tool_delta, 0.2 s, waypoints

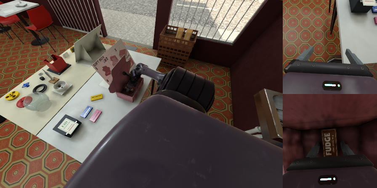R -108 763 579, -31 94 13, 39 0 92, 70. L -326 684 -111, -48 82 32, 51 -3 86, 110. Base. Head -60 56. Camera 794, 0 83 56, 100 0 0

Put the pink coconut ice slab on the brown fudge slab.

R501500499500501501500 L500500500500500500500
